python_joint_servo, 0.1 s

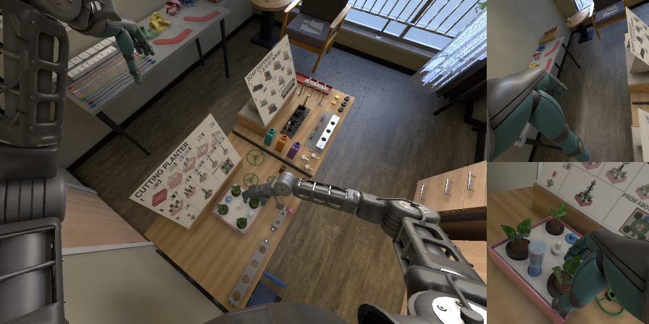R joints 31 46 -74 101 70 -39 -18, 351 -86 93, -25 7 -97, 43 90 -4, 65, tips 15 7 125, 24 86 126, 6 87 125, -10 40 66. L joints 79 26 -43 77 50 -94 22, 679 185 600, 0 0 -100, -98 18 0, 96, tips 15 12 123, 21 -106 124, 4 -106 125, -13 -107 122. Torso joints 553. Base. Head -10 66. Camera 218 -10 894, 40 -7 -91, -17 -99 0
right.servo_j([0.539, 0.804, -1.293, 1.762, 1.230, -0.689, -0.313])
right.gripper.move(0.065)
right.move_thumb(0.015, 0.007, 0.125)
right.move_index(0.024, 0.086, 0.126)
right.move_middle(0.006, 0.087, 0.125)
right.move_ring(-0.010, 0.040, 0.066)
left.servo_j([1.378, 0.461, -0.745, 1.346, 0.877, -1.640, 0.385])
left.gripper.move(0.096)
left.move_thumb(0.015, 0.012, 0.123)
left.move_index(0.021, -0.106, 0.124)
left.move_middle(0.004, -0.106, 0.125)
left.move_ring(-0.013, -0.107, 0.122)
torso.move(0.553)
base.move(0.000, 0.000, 0.000)
head.move(-0.171, 1.151)

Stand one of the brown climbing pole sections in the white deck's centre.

right.servo_j([0.573, 0.842, -1.266, 1.833, 1.245, -0.744, -0.275])
right.gripper.move(0.064)
right.move_thumb(0.015, 0.008, 0.125)
right.move_middle(0.006, 0.087, 0.126)
right.move_ring(-0.010, 0.041, 0.065)
head.move(-0.168, 1.150)
